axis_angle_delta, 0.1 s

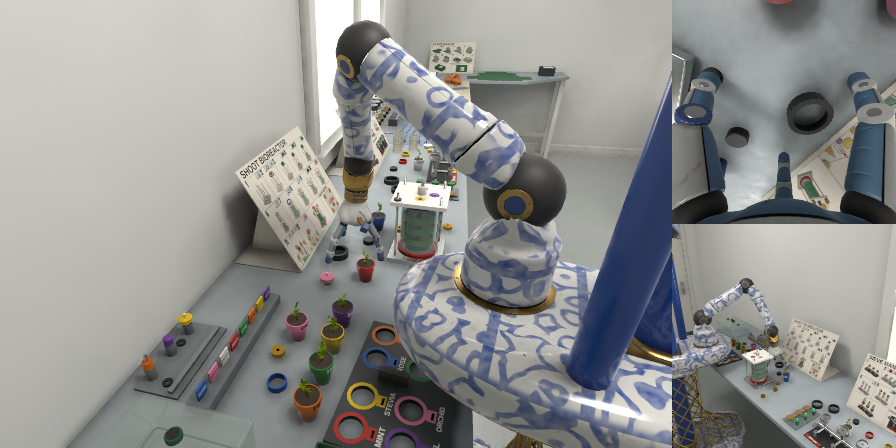R 449 -226 24, 9 2 -100, 98 19 9, 142, tips 0 -82 147, 71 41 147, -71 41 147. Base. Camera 60 607 602, 40 -78 -48, -89 -45 -2

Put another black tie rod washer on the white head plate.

position: 0.9 -0.2 0.0; rotation: -0.02 -1.00 0.06 0.2; thumb: 0.0 0.1 0.0; index: 0.0 0.0 0.0; middle: 0.0 0.0 0.0
base: 0.0 0.0 0.0
